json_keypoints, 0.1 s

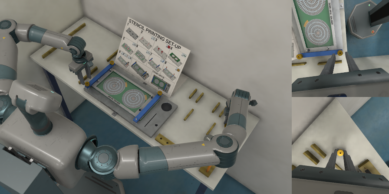R 635 -592 16, 0 0 -100, -87 -49 0, 25. L 496 186 106, 0 1 -100, -99 14 0, 41. Base. Camera -203 -545 1339, 50 26 -83, 46 -89 0
{"right": {"points": [635.6, -592.1, 136.2, 655.3, -581.3, 16.1, 615.5, -603.4, 16.2]}, "left": {"points": [495.7, 185.5, 225.6, 465.4, 190.8, 105.6, 525.9, 181.9, 105.5]}, "base": [0.0, 0.0, 0.000]}

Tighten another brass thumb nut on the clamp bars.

{"right": {"points": [636.2, -592.4, 140.5, 652.2, -583.4, 20.5, 619.8, -601.4, 20.6]}, "left": {"points": [495.5, 185.0, 221.9, 465.1, 190.3, 102.0, 525.6, 181.5, 101.8]}}
